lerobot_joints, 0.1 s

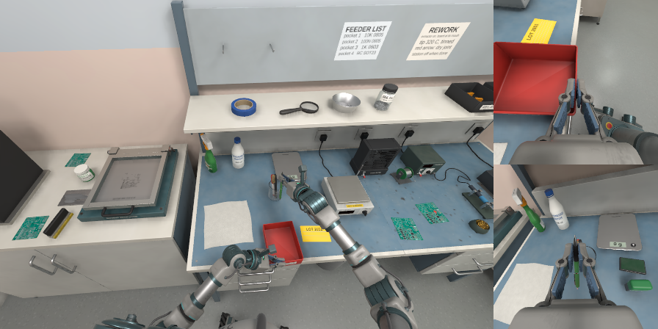R joints 45 23 -49 89 -150 39 30, 670 -33 210, 77 50 -40, 47 -86 -19, 8. L joints 1 10 -31 112 -137 63 -41, 372 -64 52, 26 -77 -58, -95 -32 0, 2. Torso joints 489. Base. Camera 66 14 932, 67 13 -73, 19 -98 0
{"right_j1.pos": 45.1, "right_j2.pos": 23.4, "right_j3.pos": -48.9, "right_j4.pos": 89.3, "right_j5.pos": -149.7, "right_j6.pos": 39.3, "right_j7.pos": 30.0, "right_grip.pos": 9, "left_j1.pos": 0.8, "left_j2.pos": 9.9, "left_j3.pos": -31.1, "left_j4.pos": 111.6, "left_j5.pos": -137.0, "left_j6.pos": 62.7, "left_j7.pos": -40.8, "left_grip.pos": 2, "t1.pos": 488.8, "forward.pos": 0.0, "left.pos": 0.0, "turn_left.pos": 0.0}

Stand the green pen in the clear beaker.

{"right_j1.pos": 48.6, "right_j2.pos": 22.1, "right_j3.pos": -51.3, "right_j4.pos": 78.2, "right_j5.pos": -142.1, "right_j6.pos": 22.9, "right_j7.pos": 21.9, "right_grip.pos": 0, "left_j1.pos": 0.8, "left_j2.pos": 9.9, "left_j3.pos": -31.1, "left_j4.pos": 111.6, "left_j5.pos": -137.0, "left_j6.pos": 62.7, "left_j7.pos": -40.8, "left_grip.pos": 0, "t1.pos": 488.8, "forward.pos": 0.0, "left.pos": -0.1, "turn_left.pos": 0.0}
